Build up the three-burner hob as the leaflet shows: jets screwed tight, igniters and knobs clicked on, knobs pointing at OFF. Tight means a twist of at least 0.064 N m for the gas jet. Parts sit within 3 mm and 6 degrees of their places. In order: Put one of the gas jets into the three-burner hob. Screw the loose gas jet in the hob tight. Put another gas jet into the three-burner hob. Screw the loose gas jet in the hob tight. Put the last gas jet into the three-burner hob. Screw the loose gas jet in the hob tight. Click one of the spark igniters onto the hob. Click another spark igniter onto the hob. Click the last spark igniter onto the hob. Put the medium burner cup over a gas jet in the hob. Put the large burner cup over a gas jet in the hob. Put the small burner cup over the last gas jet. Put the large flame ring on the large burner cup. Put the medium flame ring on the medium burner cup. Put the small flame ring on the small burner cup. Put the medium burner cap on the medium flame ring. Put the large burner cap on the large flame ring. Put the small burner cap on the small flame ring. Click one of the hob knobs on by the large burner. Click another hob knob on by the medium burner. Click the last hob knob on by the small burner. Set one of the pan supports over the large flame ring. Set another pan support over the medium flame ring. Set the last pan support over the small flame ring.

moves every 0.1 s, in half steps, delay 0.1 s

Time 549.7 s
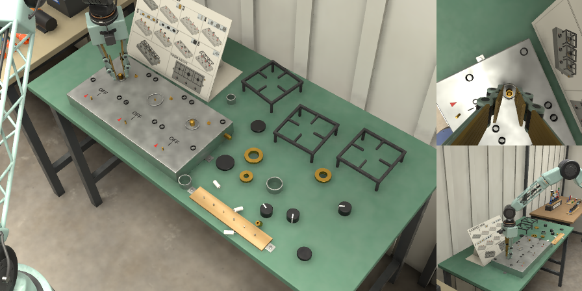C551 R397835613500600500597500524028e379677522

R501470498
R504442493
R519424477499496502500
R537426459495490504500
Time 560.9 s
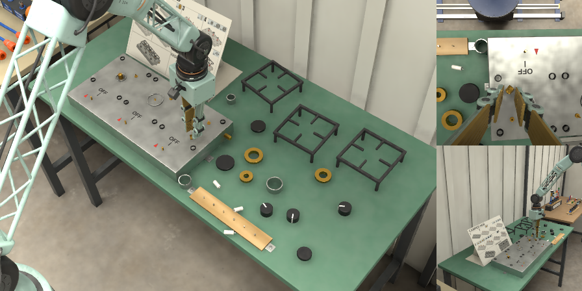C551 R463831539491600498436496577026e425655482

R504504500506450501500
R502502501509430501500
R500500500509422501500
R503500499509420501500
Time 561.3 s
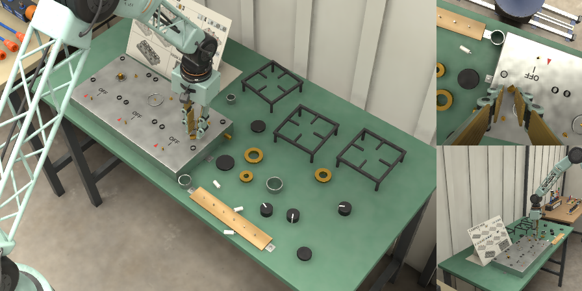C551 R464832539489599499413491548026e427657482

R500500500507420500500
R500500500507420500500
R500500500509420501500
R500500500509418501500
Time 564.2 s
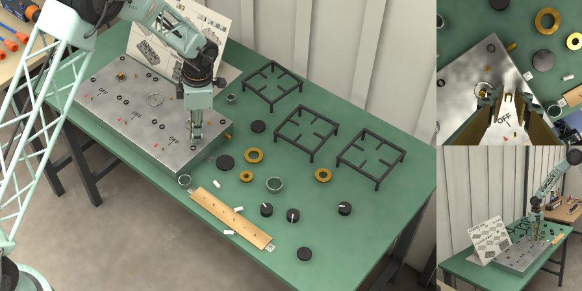C551 R465837539489599498511500401022e429659484

hold
hold
hold
hold
R494476501
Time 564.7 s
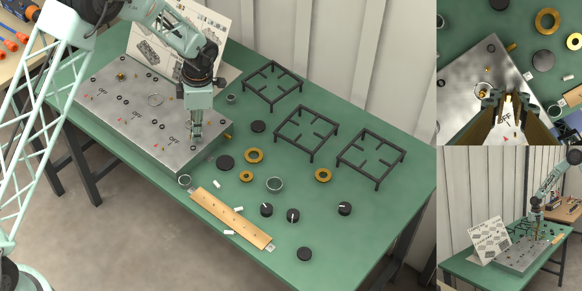C551 R465837539489599498511500401016e429659484

R487456506502500497500
R470460510502500482500
R458482519502500471500
R452494520501500468500
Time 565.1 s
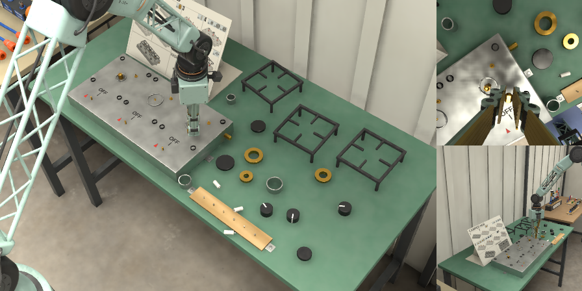C551 R462830540494600500511501401016e423654482

R456498518501500468500
R461502518502500473500
R462502516503500476500
R465500516502500478500
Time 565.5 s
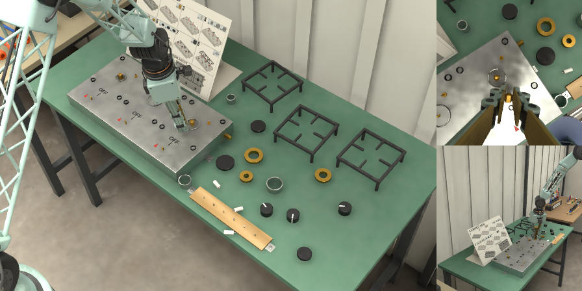C551 R452830544516599502511500401016e407648485

R466500514502500478500
R467500515502500478500
R467500515502500478500
R466502514502500478500
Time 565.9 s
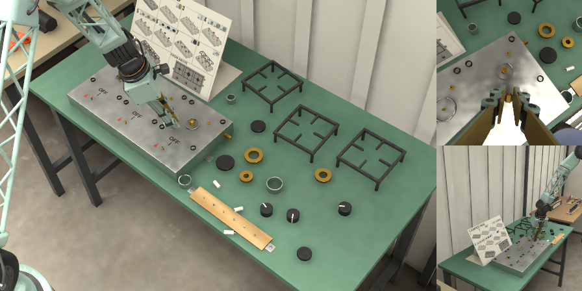C551 R445830547532595504511500401016e395648490

R465502516501500475500
R457502516502500471500
R450500521502500466500
R445500525504500463500
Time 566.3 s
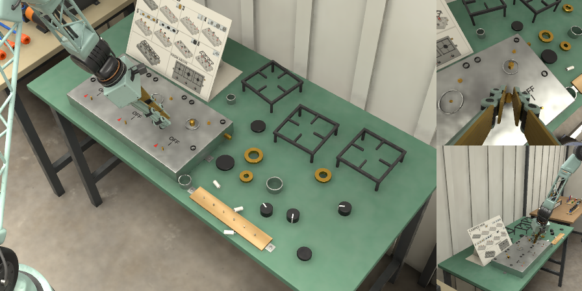C551 R437830550549587505511500401016e383650497

R445502525503500460500
R444502527504500458500
R442500526504502458500
R440500524503502460500
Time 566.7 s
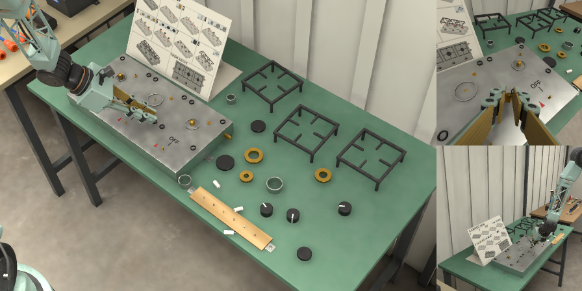C551 R425830556570571508512500401016e363659510

R443502524503500460500
R444502522504500458500
R444502522504500458500
R441502523504500458500
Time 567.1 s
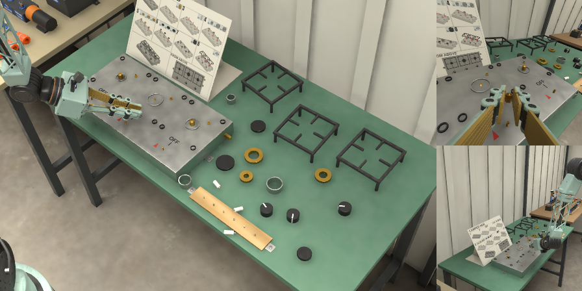C551 R413830561587548510512500401016e342675522

R444502522504500458500
R448508520504500458500
R456516515502502462500
R469528509501500475500
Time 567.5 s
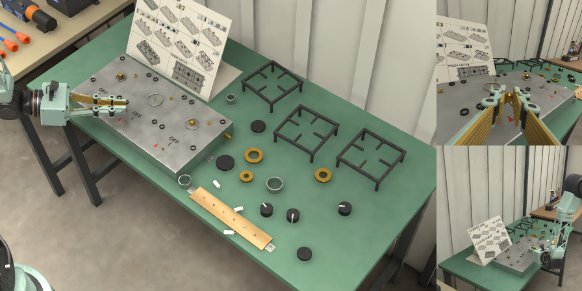C551 R400831566597522511512501401016e324697532

R483536504500500488500
R496526500
hold
R502502497
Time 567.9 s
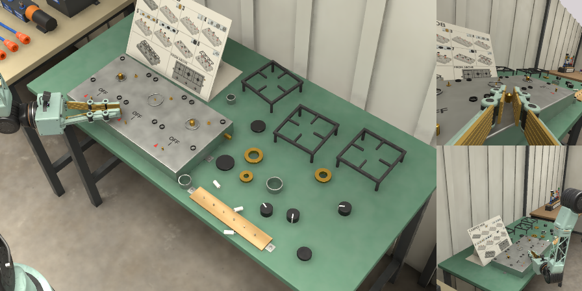C551 R396837568599509511511500401016e317712538

hold
hold
hold
R500504500501500503500
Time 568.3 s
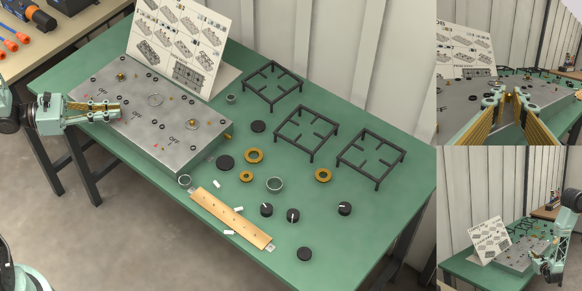C551 R396837568599511511511500401016e317712537

R500508500
R500506500
hold
hold
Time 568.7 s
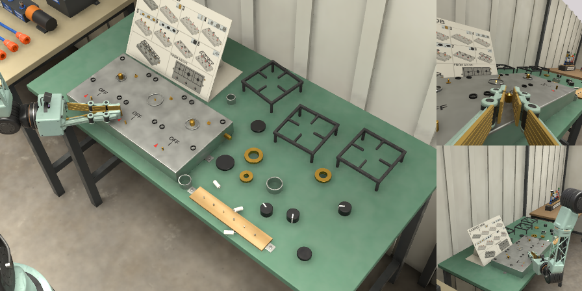C551 R396838568599512511511500401016e317712538

R500500500499500502520
hold
hold
hold
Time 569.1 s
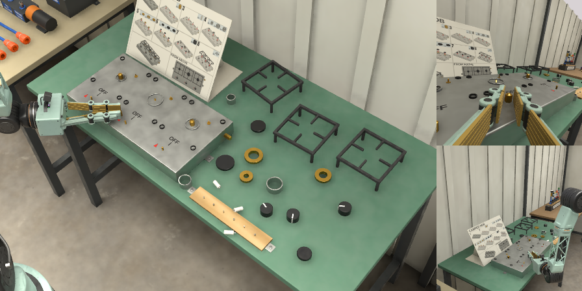C551 R396838568599512511511500401027e318711537

hold
hold
R502498501500500500503
R504478500
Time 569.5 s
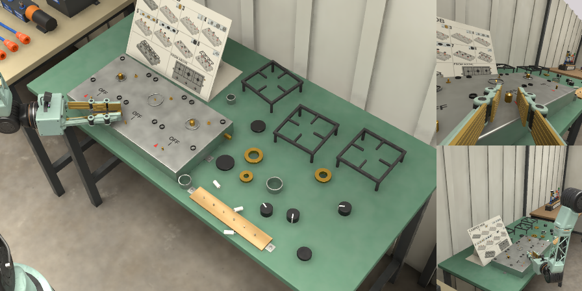C551 R396838568599512511511500401039e318711537

R509460501499500502500
R507466500493498515500
R504488500488498528500
R502496501485498533500
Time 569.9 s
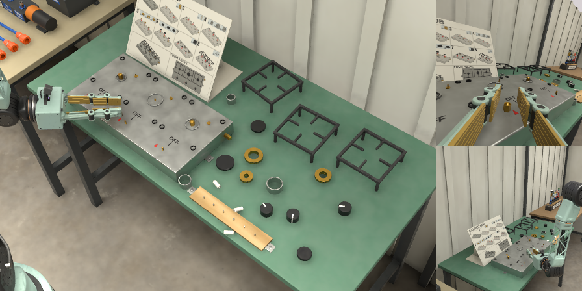C551 R397832568597519512513497401039e320703534

R502498501484496534500
R502496501484496537500
R503496499484496537500
R502498501484494537500
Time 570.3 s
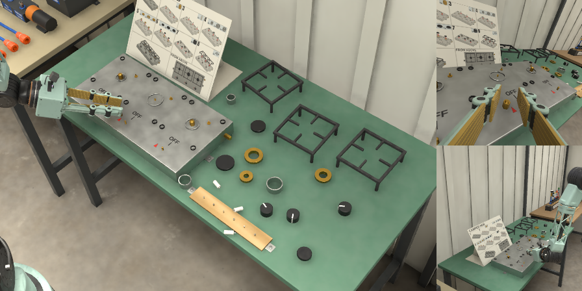C551 R398832568590543511517489402039e327685526

R502498501486494538500
R504496500485494540500
R504498500485492540500
R504498500486490538500
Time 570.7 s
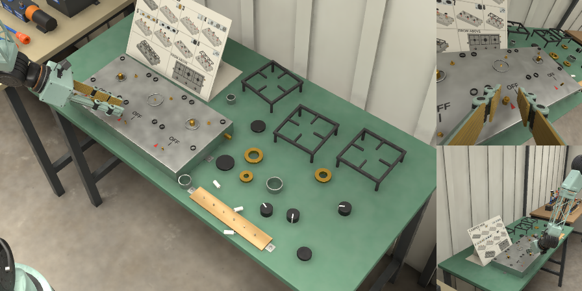C551 R398831568575566508525483405039e338669517

R504498500489490538500
R504498500489490538500
R503498499489490538500
R503498499490490539500
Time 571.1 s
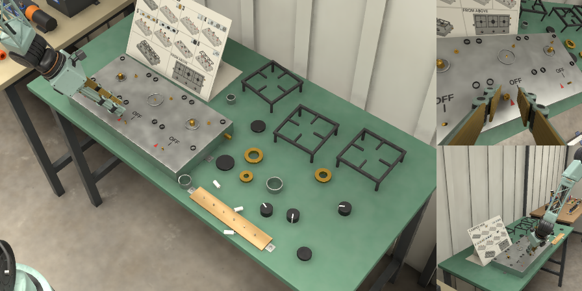C551 R399831568555583506537482409039e351657508

R504498500491490537500
R506500501492490535500
R504500500492490533500
R506500499493490531500
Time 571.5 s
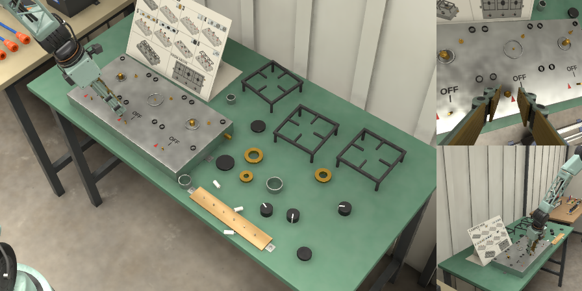C551 R399831568533594504548487413039e364652502

R503500499495490532500
R503502499495490532500
R503504499496490530500
R503508499496492530500
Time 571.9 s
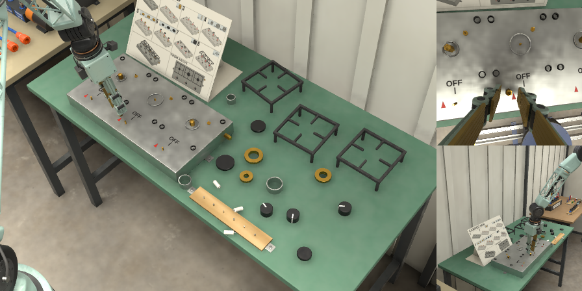C551 R400830569512599501557494418039e375651500

R503506499498494522500
hold
hold
hold
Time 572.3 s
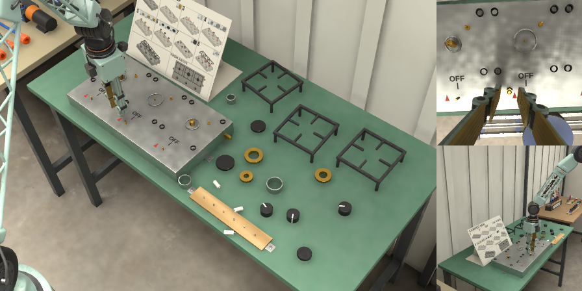C551 R400831569500600500560500420039e382652500

hold
hold
R499512497500500500490
R499522497
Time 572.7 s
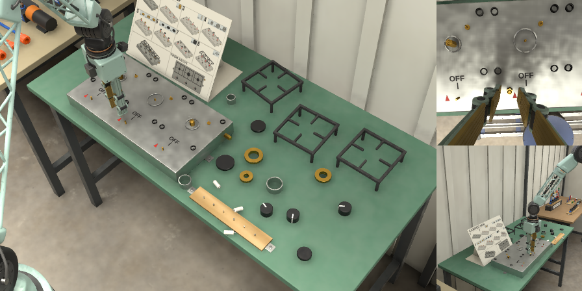C551 R400831568500600500560500420039e382652500

R500524500
R500518500
hold
R501504498
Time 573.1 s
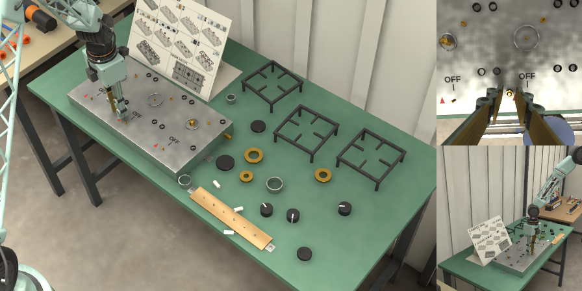C551 R400836568500600500560500420029e383655502

hold
R500500500500500500471
hold
hold
